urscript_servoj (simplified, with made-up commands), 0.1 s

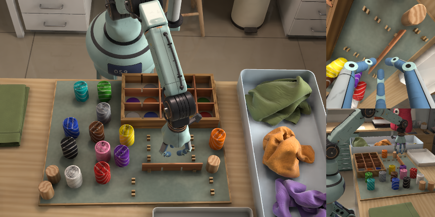R joints -16 34 75 -3 62 13, 550 155 951, -1 -1 -100, 100 7 -1, 24, tips 0 -20 147, 17 10 147, -17 10 146. Torso joints 241. Base. Camera 1279 6 2206, -58 8 -81, 7 100 5
servoj([-0.2729, 0.5914, 1.3170, -0.0536, 1.0840, 0.2209])
rq_move(212)
set_thumb([0.000, -0.020, 0.147])
set_index([0.017, 0.010, 0.147])
set_middle([-0.017, 0.010, 0.146])
set_torso([0.241])
set_base([0.000, 0.000, 0.0000])

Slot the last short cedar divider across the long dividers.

servoj([-0.2643, 0.6521, 1.2744, -0.0458, 1.0569, 0.3088])
rq_move(213)
